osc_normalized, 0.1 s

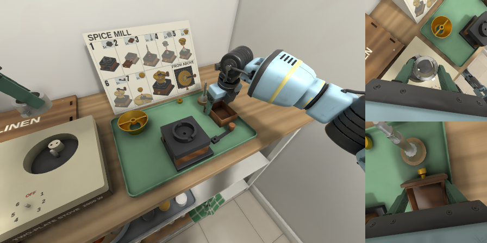R 654 -156 29, 17 8 -98, 43 -90 0, 78. L 466 309 237, 27 -20 -94, -59 -81 1, 55. Base. Head -2 46. Camera 205 -3 421, 69 -2 -72, -4 -100 0

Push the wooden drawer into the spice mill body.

[-0.006, 0.011, 0.051, 0.000, 0.001, 0.042, -0.23, 0.000, 0.000, 0.000, 0.000, 0.000, 0.000, 0.17, 0.000, 0.000, 0.000, 0.000, 0.000]
